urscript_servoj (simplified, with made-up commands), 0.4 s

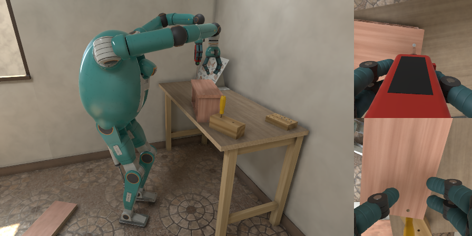R joints 113 8 -78 41 102 -92 35, 515 117 1046, 2 1 -100, 93 37 2, 30, tips 0 -24 146, 12 23 147, -12 23 147. L joints 116 87 -97 103 -67 87 138, 429 335 1095, 0 -3 -100, -20 98 -3, 35, tips 0 25 144, 12 -27 146, -12 -26 146. Torso joints 483. Base. Camera 408 -1202 1325, -7 91 -41, 100 8 1
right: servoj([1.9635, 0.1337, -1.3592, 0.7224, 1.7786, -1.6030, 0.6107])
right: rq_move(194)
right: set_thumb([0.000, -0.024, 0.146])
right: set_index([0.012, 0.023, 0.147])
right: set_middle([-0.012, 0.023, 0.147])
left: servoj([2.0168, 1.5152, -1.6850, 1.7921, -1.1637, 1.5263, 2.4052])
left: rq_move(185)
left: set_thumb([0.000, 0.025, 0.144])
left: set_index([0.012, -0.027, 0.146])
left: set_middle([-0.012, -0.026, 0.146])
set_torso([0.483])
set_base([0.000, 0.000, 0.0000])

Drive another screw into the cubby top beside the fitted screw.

right: servoj([1.9601, 0.1334, -1.3596, 0.7198, 1.7787, -1.6022, 0.6075])
right: rq_move(193)
right: set_thumb([0.000, -0.025, 0.145])
right: set_index([0.012, 0.024, 0.146])
right: set_middle([-0.012, 0.024, 0.146])
left: servoj([2.0153, 1.5060, -1.6852, 1.7810, -1.1597, 1.5314, 2.4029])
left: rq_move(215)
left: set_thumb([0.000, -0.019, 0.117])
left: set_index([0.012, 0.012, 0.129])
left: set_middle([-0.012, 0.012, 0.129])
set_base([0.022, 0.006, -0.0911])
